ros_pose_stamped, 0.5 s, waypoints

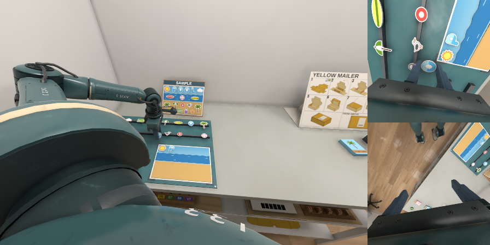R 408 -85 505, 0 0 -100, 0 100 0, 110. L 329 478 50, 0 0 -100, -77 -64 0, 37. Base. Head 45 42. Camera 88 59 548, 53 52 -67, 71 -71 0
right_pose: {position: {x: 0.4075, y: -0.0852, z: 0.5046}, orientation: {x: 0.000, y: -1.000, z: 0.000, w: 0.000}}
right_gripper: {position: 0.1100}
left_pose: {position: {x: 0.3294, y: 0.4775, z: 0.0503}, orientation: {x: 0.907, y: -0.422, z: 0.002, w: 0.002}}
left_gripper: {position: 0.0368}
base: {forward: 0.0000, left: 0.0000, turn_left: 0.000}
head: {pan: 0.785, tilt: 0.735}

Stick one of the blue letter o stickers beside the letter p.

right_pose: {position: {x: 0.4073, y: -0.0853, z: 0.5044}, orientation: {x: 0.000, y: -1.000, z: 0.000, w: 0.000}}
left_pose: {position: {x: 0.3576, y: 0.3785, z: 0.0353}, orientation: {x: 0.907, y: -0.422, z: 0.003, w: 0.003}}
left_gripper: {position: 0.0344}
base: {forward: -0.0002, left: -0.0002, turn_left: 0.000}
